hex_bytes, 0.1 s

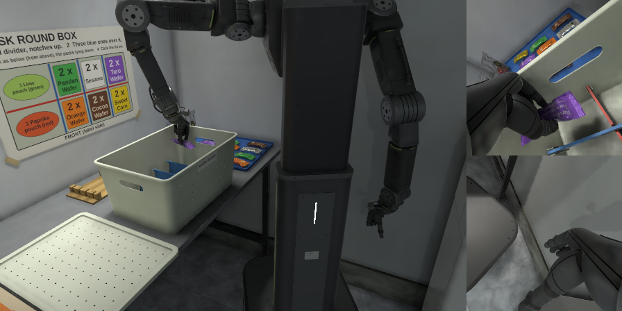R 501 744 957, 1 98 -21, -3 21 98, 81, tips 13 -10 103, 18 89 104, 3 90 105, -11 90 102, -24 88 86. L -207 442 1138, -3 99 -13, -32 -14 -94, 10, tips 13 -22 105, 13 -53 105, 5 -36 61, -8 -34 55, -17 -33 49. Base. Camera 1317, -1 41 91, 100 3 0

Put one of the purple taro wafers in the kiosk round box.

80080080080080080000080080080080080080080080080080080080080080080080A7F1880800800800E3D800800800800800800800800800800800800800800800800800800
